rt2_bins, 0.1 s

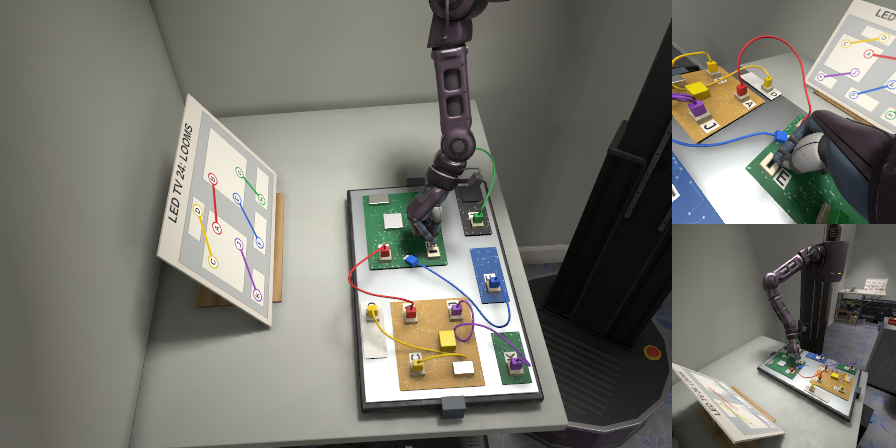R 350 -351 90, 15 37 -91, 78 -61 -12, 0, tips 7 38 103, 15 38 104, 5 37 58, -8 35 51, -18 34 46. Base. Camera 1019 -71 1040, -50 -38 -78, -55 83 -6

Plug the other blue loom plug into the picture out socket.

0 128 128 129 124 126 132 253 127 126 128 128 130 128 128 128 128 128 128 128 128 128 128 128 128 128
